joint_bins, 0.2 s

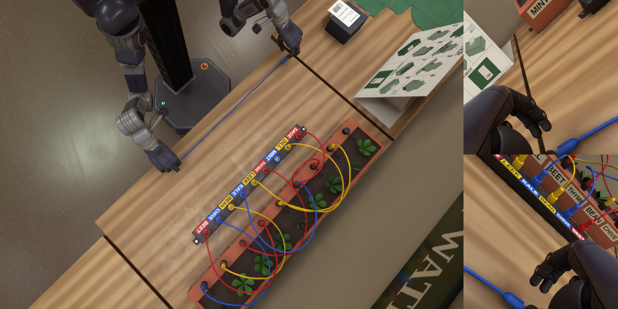R joints 58 26 -20 116 29 -102 -24, 419 -394 917, 5 -9 -99, 100 3 5, 21, tips 15 28 125, 24 65 126, 6 65 126, -10 41 66, -21 39 60. L joints 4 15 2 131 -2 -106 -7, 414 240 917, 5 9 -99, -100 -5 -5, 22, tips 15 -28 125, 24 -65 125, 7 -65 126, -10 -41 67, -21 -39 59. Torso joints 534. Base. Camera 691 -379 1932, -13 16 -98, 71 70 2

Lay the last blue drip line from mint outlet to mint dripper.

128 121 127 127 125 135 124 58 128 128 128 128 128 128 128 128 128 128 128 128 128 128 128 128 119 128 126 130 139 127 58 128 128 128 128 128 128 128 128 128 128 128 128 128 128 128 128 128 128 128
